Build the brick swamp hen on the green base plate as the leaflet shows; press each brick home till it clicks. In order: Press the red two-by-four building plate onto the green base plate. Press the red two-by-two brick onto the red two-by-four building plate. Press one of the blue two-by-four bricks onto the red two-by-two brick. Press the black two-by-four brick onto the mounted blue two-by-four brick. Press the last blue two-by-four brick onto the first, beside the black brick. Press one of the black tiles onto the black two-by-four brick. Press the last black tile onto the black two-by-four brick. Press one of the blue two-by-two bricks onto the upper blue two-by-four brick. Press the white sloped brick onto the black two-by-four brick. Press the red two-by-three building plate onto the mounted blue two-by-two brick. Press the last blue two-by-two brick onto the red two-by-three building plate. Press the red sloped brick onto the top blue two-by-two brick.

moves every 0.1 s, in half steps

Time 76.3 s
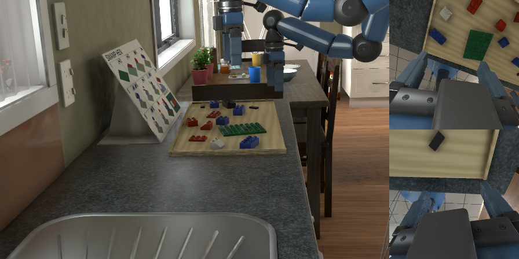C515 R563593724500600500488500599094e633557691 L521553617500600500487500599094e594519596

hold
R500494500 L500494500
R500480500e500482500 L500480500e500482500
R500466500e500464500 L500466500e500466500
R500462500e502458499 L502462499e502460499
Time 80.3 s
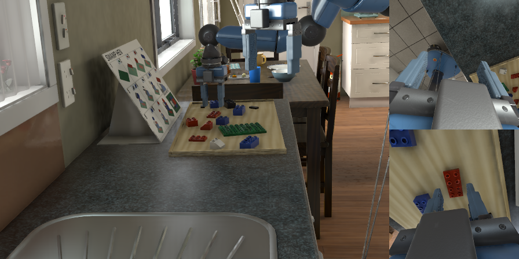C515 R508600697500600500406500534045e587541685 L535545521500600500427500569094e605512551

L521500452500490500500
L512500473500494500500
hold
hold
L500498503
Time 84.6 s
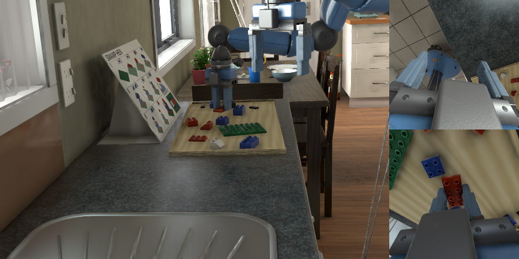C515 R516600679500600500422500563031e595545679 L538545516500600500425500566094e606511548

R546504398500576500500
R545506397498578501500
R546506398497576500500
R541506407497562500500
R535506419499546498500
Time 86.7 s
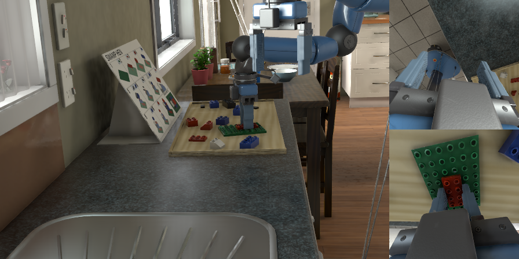C515 R531606645500600500487500599031e607549671 L538545516500600500425500566094e606511548

R500528500
hold
R500524500
R500516500
R500508500 L493502500
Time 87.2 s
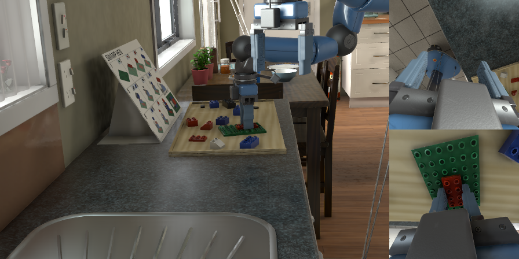C515 R531606645500600500487500599031e607549671 L538545516500600500425500566094e606512548

R500504500
R500500500
hold
hold
R500500500500500500510
R500500500500500500509
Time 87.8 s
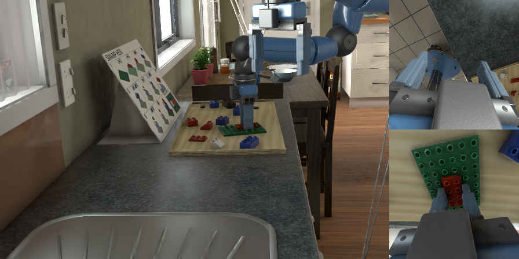C515 R531606645500600500487500599031e607549671 L537545516500600500425500566094e606511548

hold
hold
hold
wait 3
R500488500
R500476503
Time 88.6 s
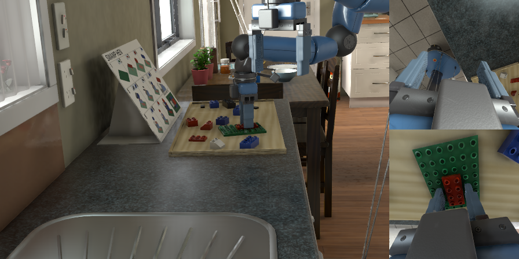C515 R531604645500600500487500599040e607549671 L537545516500600500425500566094e606511548

R499480518
R497490532
R497500530
R499506518
R499510508
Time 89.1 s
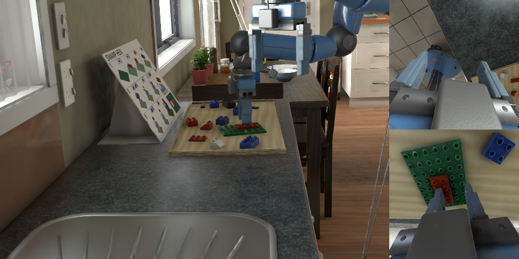C515 R530603651500600500487500599040e608549672 L537545516500600500425500566094e606511548

R501512502
R500514500
R502520499
R500526500
R500532500
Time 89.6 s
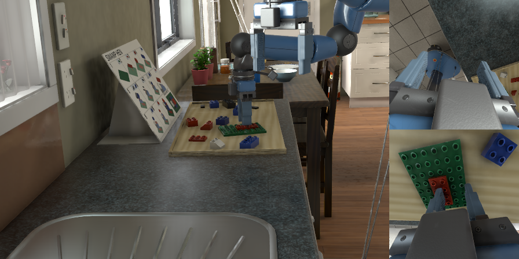C515 R530605651499600499487501599039e607549673 L538545516500600500425500566094e606511548

R501534502
hold
R503524500
R503516500
R500508500
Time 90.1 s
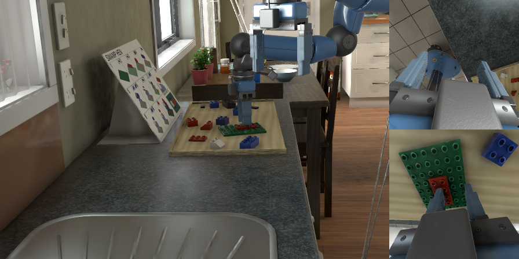C515 R530605651500600498487502599039e607549673 L538545516500600500425500566094e606512548

R500502500
R500500500
hold
hold
R496490501
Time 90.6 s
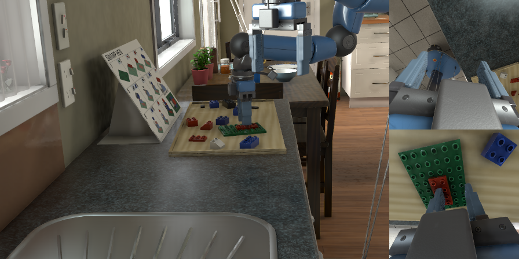C515 R530605651500600500487500599039e608549672 L538545516500600500425500566094e606512548

R486482505
R466480515500498500500
R448484524500496500500
R425490533500494500500
R410496540500492500500
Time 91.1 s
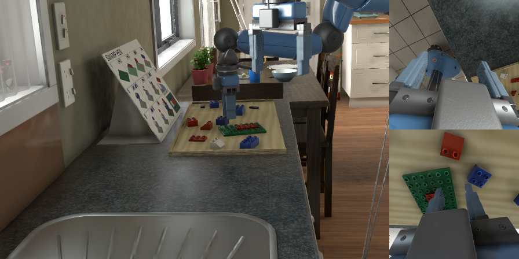C515 R519601656500600500484500599040e597546672 L538545516500600500425500566094e606511548

R401498541500490500500
R402500543501490502500
R411498538501490502500
R427498532501492502500
R448498524
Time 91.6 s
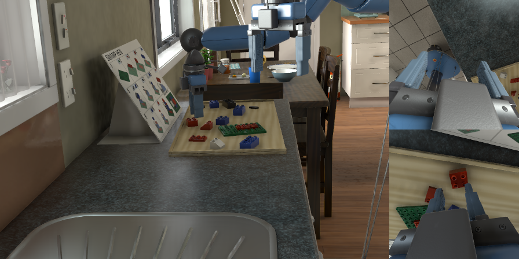C515 R493600667500600500475500597040e573532673 L537545516500600500425500566094e606512548

R466498515500498500500
R485498506
hold
R500500500
R500500500
R500502500
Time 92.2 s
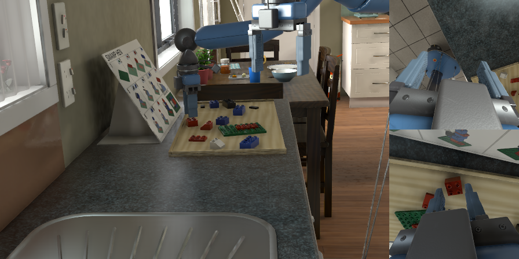C515 R490600669501600500474500597040e568528674 L537545516500600500425500566094e606511548

R500516500
R500528500
R502528499
R502522499
R500514500
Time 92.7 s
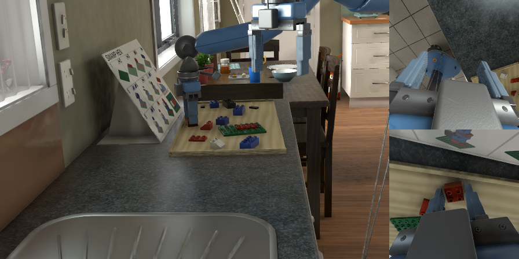C515 R490606669501600500475500597040e566526674 L537545516500600500425500566094e606511548

hold
R501498502
hold
hold
R500500500500500500460
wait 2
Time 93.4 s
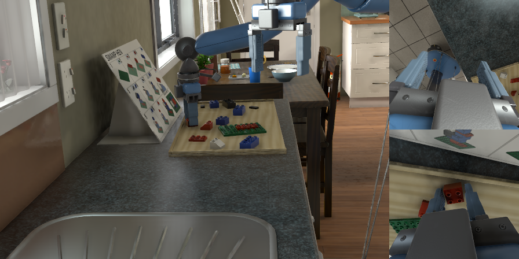C515 R490607669501600500474500597040e566526674 L537545516500600500425500566094e606511548

hold
hold
hold
hold
hold
R500486500
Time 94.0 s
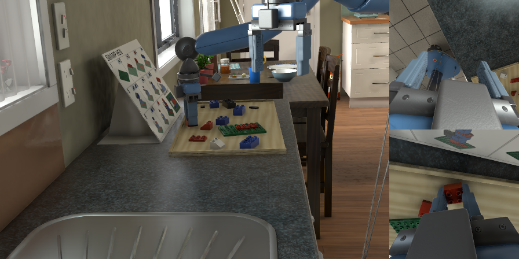C515 R489607669501600500474500597030e566526674 L537545516500600500425500566094e606511548

R503472498
R522464486
R546464471500502500500
R571476455500506500500
R590492443500510500500
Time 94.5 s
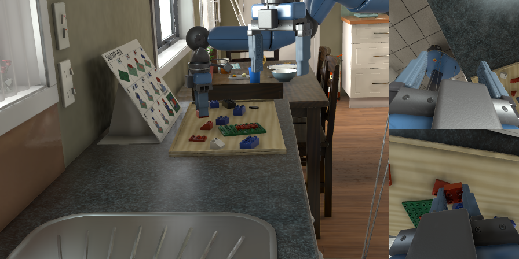C515 R501599661500600500477500597030e578536672 L537545516500600500425500566094e606511548

R598502437500510500500
R596506438500510500500
R588506444499510498500
R575506454499508498500
R554506465
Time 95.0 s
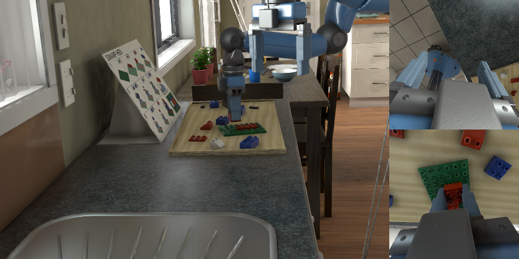C515 R524600647500600500486500599030e600546670 L537545516500600500425500566094e606511548

R535506477499502498500
R517506490
R506506498
R500504500
hold
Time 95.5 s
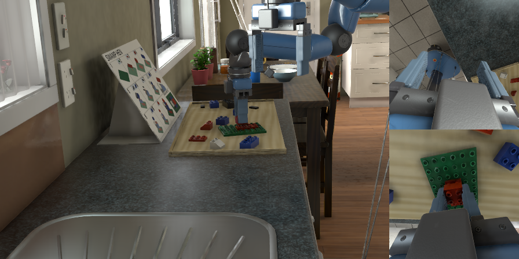C515 R527602645500600500486500599030e603548670 L537545516500600500425500566094e606511548

hold
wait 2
R500502500
R500506500
R500508500
R500506500
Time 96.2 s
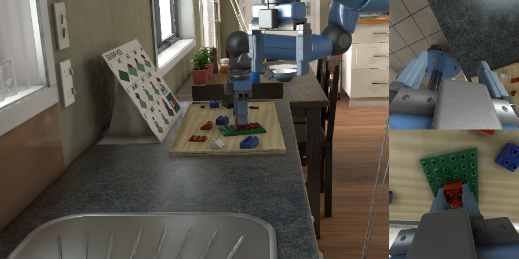C515 R527603645500600500486500599030e603548670 L537545516500600500425500566094e606512548

R502506499
R502506499
R503508500
R503512500
R501514502
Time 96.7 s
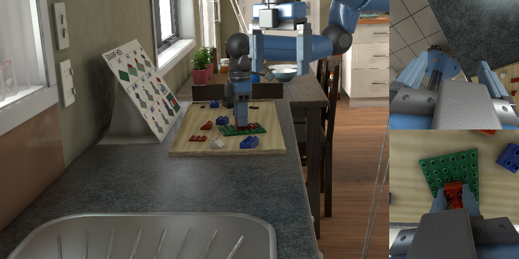C515 R527604645500600500486500599030e603548670 L538545516500600500425500566094e606511548

R503514500
hold
hold
R503510500
R503504500
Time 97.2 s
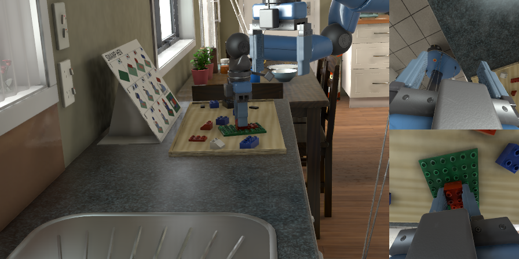C515 R527604645500600500486500599030e603548670 L538545516500600500425500566094e606512548

R503502500
R502500499
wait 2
R501500502500500500510
R501500502500500500509
hold
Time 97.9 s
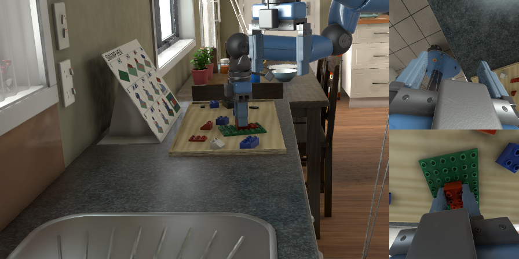C515 R527604645500600500486500599030e603548670 L537545516500600500425500566094e606511548

hold
R500498500
hold
hold
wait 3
R500486500500500500506
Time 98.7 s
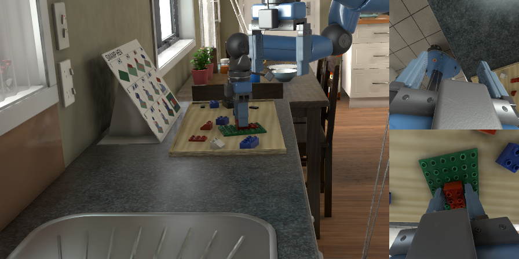C515 R527604645500600500486500599039e603548670 L537545516500600500425500566094e606511548

R500472497
R500460480500494500500
R502458456500482500500
R504476425500458500500
R504500402500434500500
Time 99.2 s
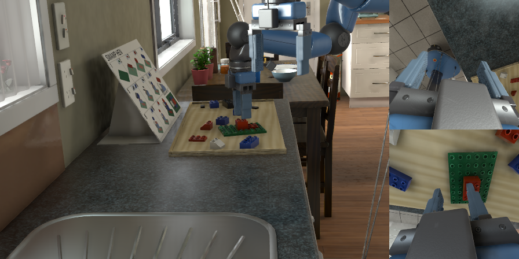C515 R528596632500600500464500593045e601547666 L537545516500600500425500566094e606511548

R502512396500422500500
R502516399500420500500
R503516403500426500500
R504514412500436500500
R503510433498456501500
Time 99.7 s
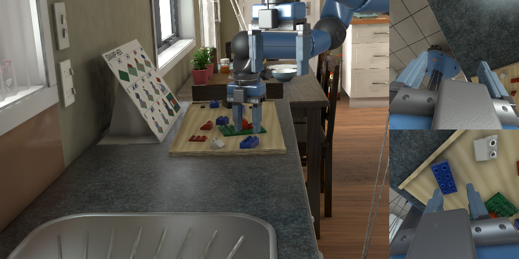C515 R529600606500600501414500550045e594541654 L537545516500600500425500566094e606511548

R502506456497476500500
R502502479
R501500494500498500500
hold
hold
hold
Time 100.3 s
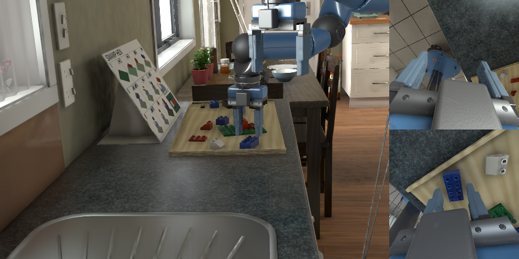C515 R529600602500600500410500544045e593539650 L537545516500600500425500566094e606511548

hold
R501498502
hold
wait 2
R501514502
R503530500
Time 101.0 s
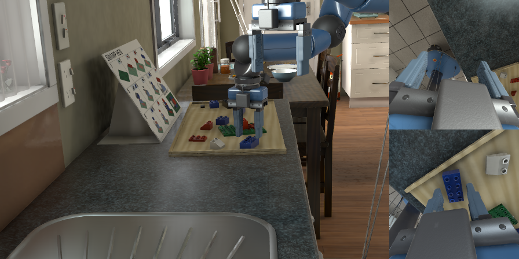C515 R529603603500600500410500544045e593539651 L537545516500600500425500566094e606511548

R503532500
R500522500
R500512500
hold
hold
hold
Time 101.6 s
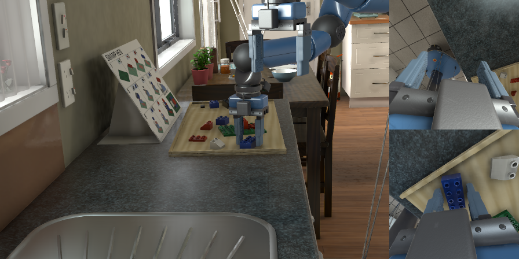C515 R529607603500600500410500544045e593539651 L537545516500600500425500566094e606511548

R500498500500500500460
R500498500500500500460
R500500500500500500460
hold
R500500500500500500460
R500498500500500500469
hold
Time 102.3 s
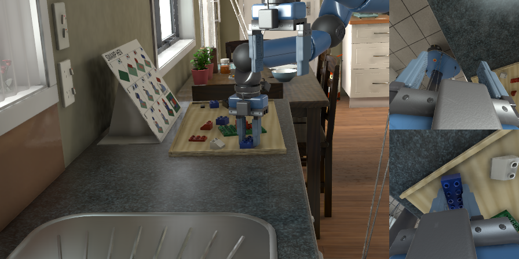C515 R529607602500600500410500544030e593539650 L537545516500600500425500566094e606511548

hold
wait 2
R501486502
R500474510500502500500
R501468534500514500500
R500466560500530500500
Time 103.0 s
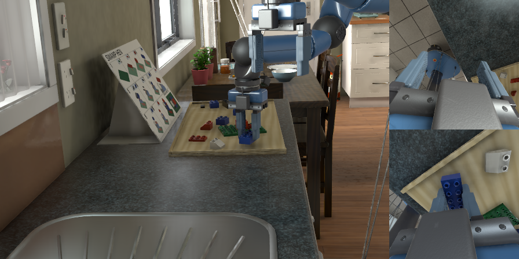C515 R529602606500600500412500548030e594541653 L537545516500600500425500566094e606511548

R498474584500550500500
R496482595500568500500
R497486597500576500500
R498488594500576500500
R498490588502568499500
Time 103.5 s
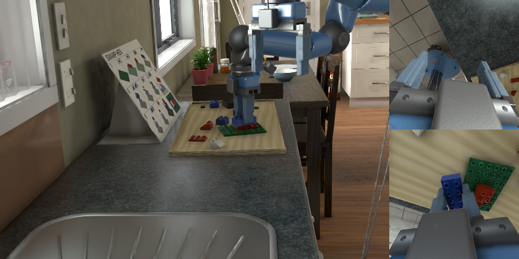C515 R528597630500600499456500590030e600546665 L537545516500600500425500566094e606511548

R498492581502556499500
R498494561500538500500
R498498541500520500500
R500502520
R501504504501502502500
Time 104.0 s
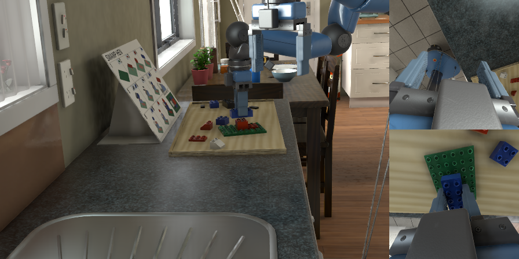C515 R527596645500600499486501599030e603548670 L537545516500600500425500566094e606511548

R500504500
R500500500500500500500
hold
hold
R502504499
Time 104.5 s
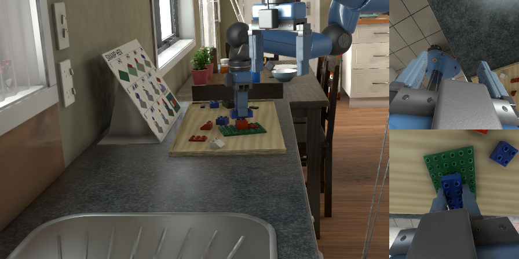C515 R527596645500600500486500599030e603548670 L537545516500600500425500566094e606511548

R502506499
R502506499
R500506500
R500506500
R501506502
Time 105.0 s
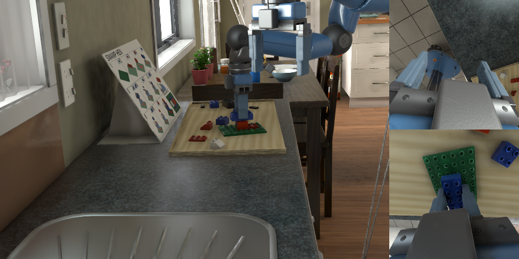C515 R527598645500600500486500599030e603548670 L537545516500600500425500566094e606511548

R501508502
R501512502
R501514502
R501514502
hold
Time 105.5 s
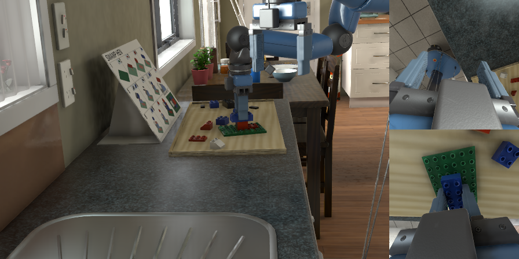C515 R527599645500600500486500599030e603548670 L538545516500600500425500566094e606511548

hold
R501508502
R501504502
R501502502
R501500502
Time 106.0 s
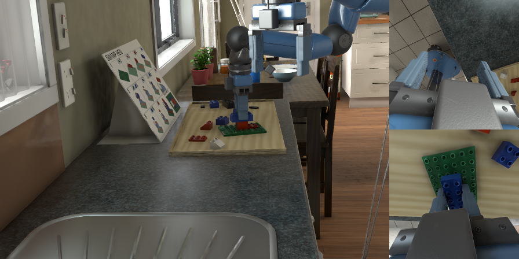C515 R527599645500600500486500599030e603548670 L537545516500600500425500566094e606512548

hold
hold
R500498500500500500510
R500498500500500500509
hold
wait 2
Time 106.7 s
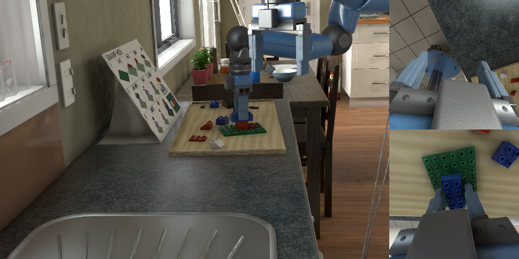C515 R527599645500600500486500599039e603548670 L537545516500600500425500566094e606511548

hold
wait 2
R500486500500500500538
R501472504
R500460520
R499456543500498500500
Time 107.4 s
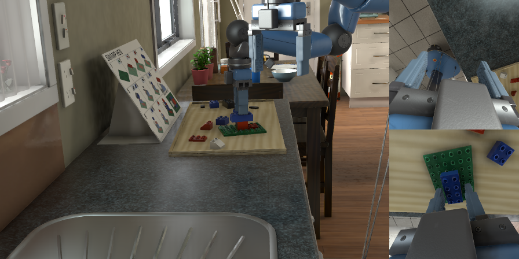C515 R527595646500600500486500599039e603548670 L537545516500600500425500566094e606511548

R499474576
R498500604500496500500
R496514618
R497516620502496499500
R497516620502494499500
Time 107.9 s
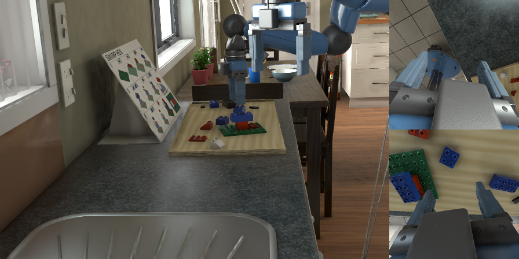C515 R526592674500600499483501599077e605549677 L537545516500600500425500566094e606511548

R497516620503492500500
R497516620501494502500
R496516618500494500500
R496516618502494499500
R496518618503496500500
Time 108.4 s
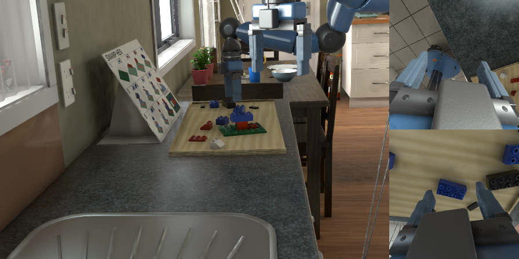C515 R525597706500600499477501597077e602547686 L537545516500600500425500566094e606511548

R497516610503496500500
R496512595
R497508570501498502500
R498506544
R498502521
